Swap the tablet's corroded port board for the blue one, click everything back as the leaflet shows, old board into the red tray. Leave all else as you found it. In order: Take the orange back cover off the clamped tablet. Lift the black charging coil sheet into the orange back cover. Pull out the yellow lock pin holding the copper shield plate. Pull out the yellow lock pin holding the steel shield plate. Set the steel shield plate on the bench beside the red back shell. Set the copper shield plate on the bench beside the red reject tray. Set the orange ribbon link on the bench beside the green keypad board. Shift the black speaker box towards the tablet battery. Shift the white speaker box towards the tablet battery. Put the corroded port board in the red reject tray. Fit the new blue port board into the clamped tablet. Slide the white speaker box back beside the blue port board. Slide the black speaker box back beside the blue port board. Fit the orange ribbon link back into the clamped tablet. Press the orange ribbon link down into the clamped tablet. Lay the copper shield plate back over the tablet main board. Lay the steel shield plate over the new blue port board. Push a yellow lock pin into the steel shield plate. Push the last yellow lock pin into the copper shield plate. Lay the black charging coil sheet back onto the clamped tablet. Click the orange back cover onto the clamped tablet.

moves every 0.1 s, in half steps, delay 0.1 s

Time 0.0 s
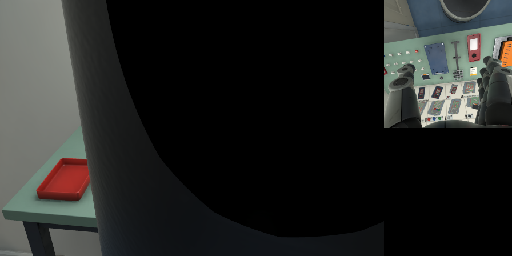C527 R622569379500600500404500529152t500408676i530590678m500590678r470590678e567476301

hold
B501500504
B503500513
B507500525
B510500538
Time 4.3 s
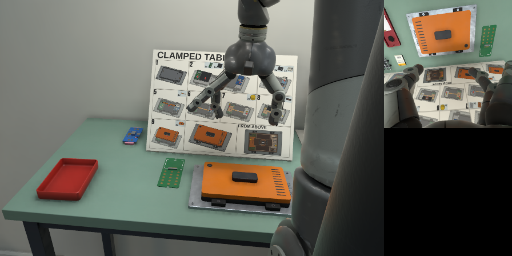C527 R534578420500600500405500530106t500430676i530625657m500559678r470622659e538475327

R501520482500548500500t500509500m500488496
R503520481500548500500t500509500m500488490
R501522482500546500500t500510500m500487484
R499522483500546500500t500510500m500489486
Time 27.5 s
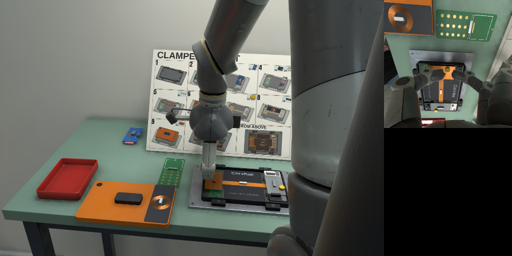C527 R514610407500600501510499600015t500480658i530622659m500518661r470624657e531477332

R500512500502500499500
R500504500
hold
hold
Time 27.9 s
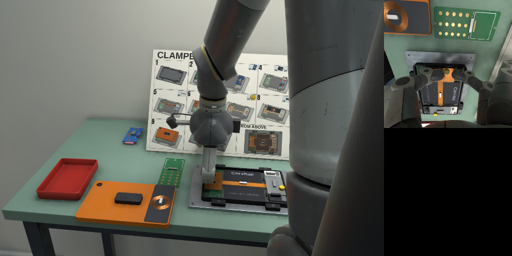C527 R514612407500600502510498600015t500480658i530622659m500518661r470624657e530478334

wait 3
Rt500505500i500503498m500494499
R499500498
hold
Rt500501500m500495500
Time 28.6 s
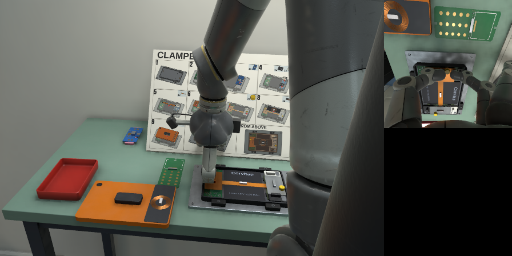C527 R514612407500600502510498600007t500483658i530624658m500513660r470624657e530478333

Rt500498500m500495500
Rt500502498i500498501m500496497r500498501
Rt500506496i500493506m500491494r500495505
R499500498t500509495i500493506m500487492r500493506
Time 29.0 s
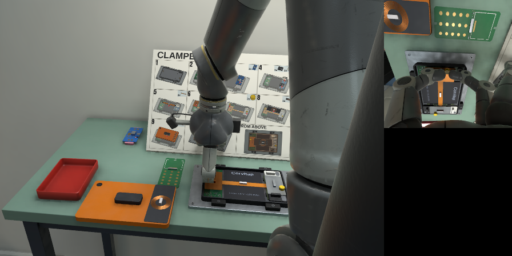C527 R514612407500600502509498600005t500483658i530623658m500512660r470623658e530478333

Ri500492506m500487492r500492506
Rt500510495i500492506m500486492r500492506
Ri500492506r500492506
Ri500492505r500492505
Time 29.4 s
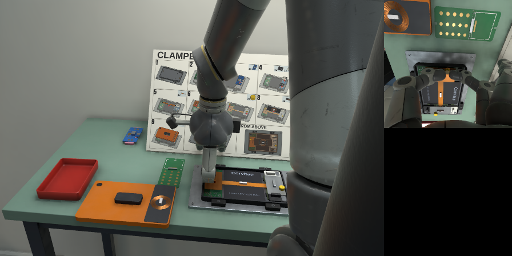C527 R514612407500600502510498600005t500484658i530614665m500512660r470614666e530478333

Ri500492505m500485491r500492505
R498498501i500492505r500492505
R500496500i500492505r500492505
R500494500i500492504r500492504
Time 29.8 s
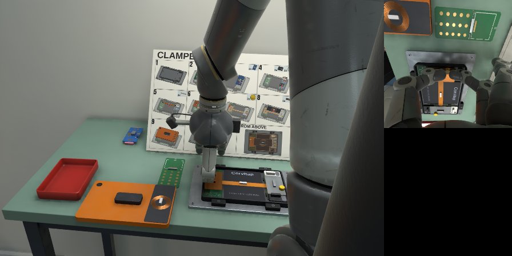C527 R514612407500600502510498600005t500484658i530604672m500512660r470605672e530478333

hold
R500492500i500495502
Ri500496502r500496501
R500492500
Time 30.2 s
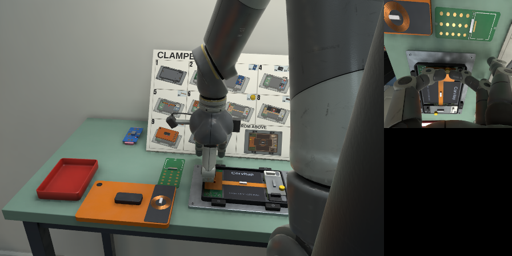C527 R514611407500600502509498600005t500484659i530597675m500512661r470597675e531478333

hold
R500494500
hold
hold
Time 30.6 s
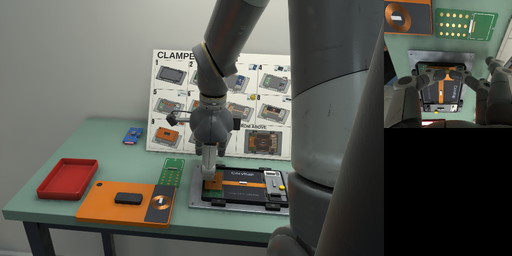C527 R514610407500600502509498600005t500484658i530594677m500512661r470594676e531477332

R500496500
R500490500t500507496m500488493
R498484501m500489493
R495480498t500506496m500490494
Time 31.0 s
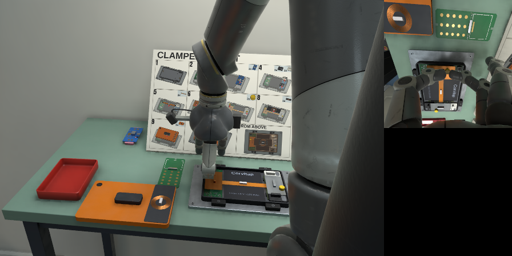C527 R514609407500600502510498600005t500484658i530594677m500512661r470594676e531477332

R474490492496500500500m500491495
R456506485494500501500t500505497
R465524490m500492495
R487534495
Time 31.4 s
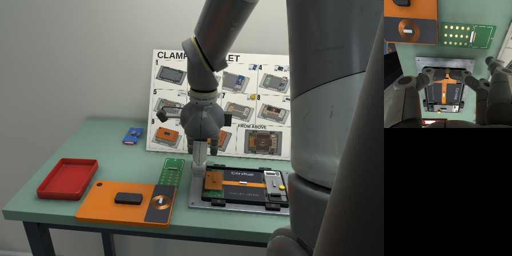C527 R507608405500600499509501600005t500484659i530594677m500512661r470594676e530477331

R500530500
R500522500
R500510500500500500500
Rm500493496
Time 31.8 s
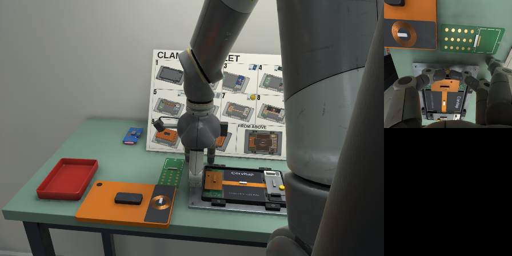C527 R507614405500600499510501600005t500484658i530594677m500512660r470594676e528478335

Rt500504497
hold
Rt500503498m500495497
Rt500501499m500498499
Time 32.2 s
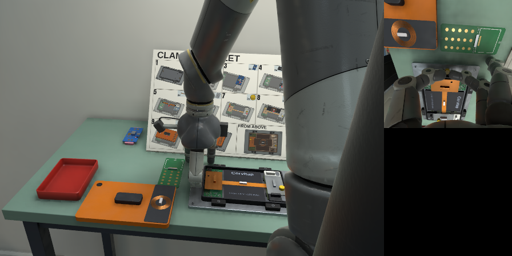C527 R507614405500600499509501600005t500484658i530594677m500512660r470594676e528479335

Rt500499500m500501500
Rt500498500m500502500
Rt500496500m500504500
Rt500496500i500510495m500506500r500510495
